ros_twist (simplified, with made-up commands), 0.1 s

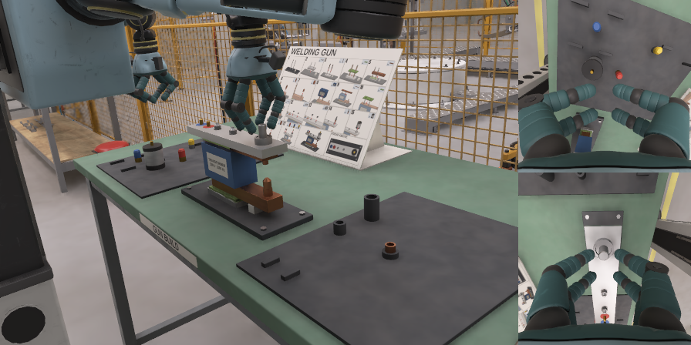R 330 -89 186, -1 0 -100, -100 1 1, 26, tips 19 -21 131, 19 21 131, -19 21 131, -19 -20 131. L 334 378 165, 0 0 -100, 97 25 0, 18, tips 19 17 109, 19 -17 109, -19 -16 109, -19 17 109. Base. Camera -129 -778 381, 52 79 -33, 81 -58 -9

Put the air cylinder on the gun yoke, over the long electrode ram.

right_twist: {linear: {x: 0.002, y: -0.003, z: 0.051}, angular: {x: 0.00, y: 0.00, z: 0.00}}
right_gripper: {position: 0.026}
right_thumb: {thumb_x: 0.000, thumb_y: 0.000, thumb_z: 0.000}
right_index: {index_x: 0.000, index_y: 0.000, index_z: 0.000}
right_middle: {middle_x: 0.000, middle_y: 0.000, middle_z: 0.000}
right_ring: {ring_x: 0.000, ring_y: 0.000, ring_z: 0.000}
left_twist: {linear: {x: 0.000, y: 0.000, z: 0.000}, angular: {x: 0.00, y: 0.00, z: 0.00}}
left_gripper: {position: 0.018}
left_thumb: {thumb_x: 0.000, thumb_y: 0.000, thumb_z: 0.000}
left_index: {index_x: 0.000, index_y: 0.000, index_z: 0.000}
left_middle: {middle_x: 0.000, middle_y: 0.000, middle_z: 0.000}
left_ring: {ring_x: 0.000, ring_y: 0.000, ring_z: 0.000}
cmd_vel: {linear: {x: 0.000, y: 0.000}, angular: {z: 0.00}}
